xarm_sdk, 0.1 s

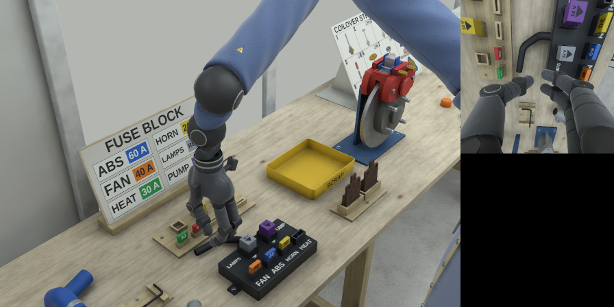R 636 21 881, -1 1 -100, -98 19 1, 12, tips 0 -18 176, 15 17 178, -15 17 178. Camera 115 756 1688, 45 -70 -56, -85 -52 -3
arm.set_servo_cartesian([635.5, 20.7, 880.6, 179.4, 0.2, -100.9])
arm.set_gripper_position(69)
arm.move_thumb(0.0, -18.0, 176.4)
arm.move_index(15.2, 16.8, 177.9)
arm.move_middle(-15.2, 17.1, 178.1)

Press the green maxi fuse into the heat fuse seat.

arm.set_servo_cartesian([689.8, 15.9, 871.4, 179.7, 0.3, -101.6])
arm.set_gripper_position(77)
arm.move_thumb(0.0, -18.4, 176.6)
arm.move_index(15.2, 17.8, 178.1)
arm.move_middle(-15.2, 17.6, 178.3)
